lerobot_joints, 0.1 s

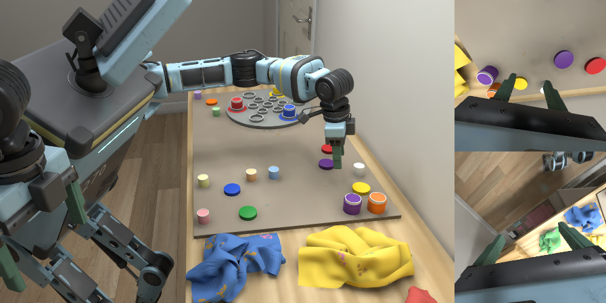R joints 40 119 23 112 130 -104 31, 342 -403 1125, 0 0 -100, 0 100 0, 110. L joints 123 33 -85 68 84 -89 35, 670 256 896, 14 1 -99, 1 100 1, 57. Torso joints 332. Base. Camera 700 -668 1484, -30 79 -53, 95 32 -6
{"right_j1.pos": 40.1, "right_j2.pos": 119.3, "right_j3.pos": 22.9, "right_j4.pos": 112.3, "right_j5.pos": 130.0, "right_j6.pos": -104.2, "right_j7.pos": 31.5, "right_grip.pos": 100, "left_j1.pos": 123.5, "left_j2.pos": 32.6, "left_j3.pos": -85.3, "left_j4.pos": 67.8, "left_j5.pos": 84.0, "left_j6.pos": -89.0, "left_j7.pos": 34.6, "left_grip.pos": 51, "t1.pos": 331.8, "forward.pos": 0.0, "left.pos": 0.0, "turn_left.pos": 0.0}

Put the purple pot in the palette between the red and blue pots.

{"right_j1.pos": 40.1, "right_j2.pos": 119.2, "right_j3.pos": 22.9, "right_j4.pos": 112.3, "right_j5.pos": 130.0, "right_j6.pos": -104.2, "right_j7.pos": 31.5, "right_grip.pos": 100, "left_j1.pos": 123.4, "left_j2.pos": 24.1, "left_j3.pos": -85.8, "left_j4.pos": 60.1, "left_j5.pos": 83.3, "left_j6.pos": -87.2, "left_j7.pos": 35.5, "left_grip.pos": 51, "t1.pos": 331.9, "forward.pos": -0.1, "left.pos": 0.1, "turn_left.pos": 0.0}
